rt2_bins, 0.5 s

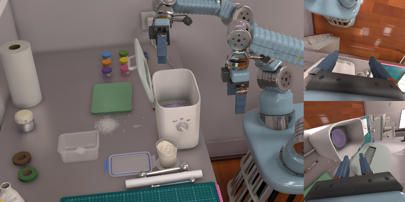R 556 66 980, 14 84 -52, 7 52 85, 32. L 349 258 908, 0 0 -100, 0 100 0, 94. Camera 668 1432 1719, -4 -83 -55, -99 9 -6

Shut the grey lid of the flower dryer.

0 160 96 135 198 138 129 169 128 128 128 128 128 128 0
